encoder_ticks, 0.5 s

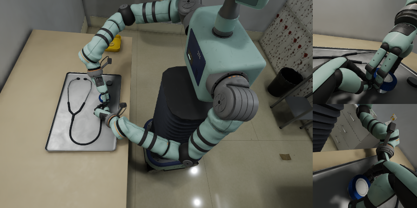R joints 69 39 -67 87 120 -71 -35, 468 -26 839, 0 0 -100, -26 97 -1, 57, tips 13 4 105, 18 74 105, 3 74 105. L joints 18 14 -19 102 65 -58 48, 474 12 821, -9 -83 -55, -99 11 0, 0, tips 13 -35 105, 14 -47 106, 5 -38 52. Torso joints 231. Base. Camera 396 479 1561, -20 -51 -83, -98 16 13
2836,2490,1290,3032,3412,1243,1650,57,13,4,105,18,74,105,3,74,105,2249,2205,1835,3209,2790,1393,2593,0,13,-35,105,14,-47,106,5,-38,52,231,0,0,2048

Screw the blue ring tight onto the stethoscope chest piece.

2960,2257,1247,2666,3760,625,1173,57,13,5,105,18,74,106,3,75,106,2249,2205,1835,3210,2789,1392,2594,0,20,-76,76,24,-4,74,5,-37,53,231,0,0,2048
